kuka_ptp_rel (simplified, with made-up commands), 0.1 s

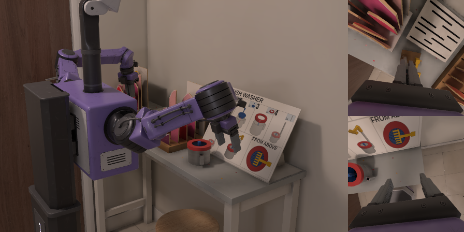R joints 143 53 43 125 76 75 38, 471 -209 962, 33 2 -95, 5 -100 0, 72. L joints 146 71 24 72 80 88 -12, 510 613 943, 17 7 -98, 38 -92 0, 9. Torso joints 685. Base. Camera -538 -1400 1595, 52 79 -32, 84 -54 0

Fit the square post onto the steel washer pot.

R: PTP_REL {A1 3.19, A2 4.71, A3 -3.78, A4 1.27, A5 -3.24, A6 2.00, A7 -0.57}
L: GRIP(0.2)
